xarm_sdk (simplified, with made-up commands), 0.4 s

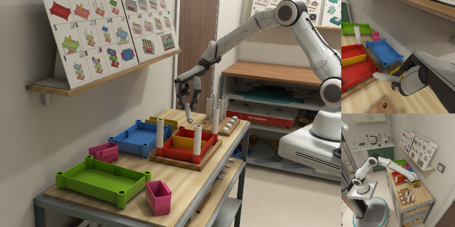R 667 178 136, -21 19 -96, 60 80 3, 9, tips 23 45 177, 22 86 178, 9 64 91, -14 60 81, -31 59 74. Base. Camera -497 1471 667, 66 -68 -31, -71 -71 3
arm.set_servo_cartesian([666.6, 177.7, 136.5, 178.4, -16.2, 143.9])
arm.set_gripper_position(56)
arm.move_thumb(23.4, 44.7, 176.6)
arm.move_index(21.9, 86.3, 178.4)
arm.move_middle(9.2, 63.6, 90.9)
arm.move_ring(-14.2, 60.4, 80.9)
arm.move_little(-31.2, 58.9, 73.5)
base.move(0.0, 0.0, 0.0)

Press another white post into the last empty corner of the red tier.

arm.set_servo_cartesian([644.1, 214.1, 181.0, 178.5, 0.5, 139.2])
arm.set_gripper_position(0)
arm.move_thumb(24.2, 54.6, 174.1)
arm.move_index(23.9, 75.2, 175.4)
arm.move_middle(9.2, 63.5, 89.7)
arm.move_ring(-14.3, 61.3, 79.4)
arm.move_little(-30.5, 59.2, 72.7)
base.move(-0.1, -0.2, 0.0)
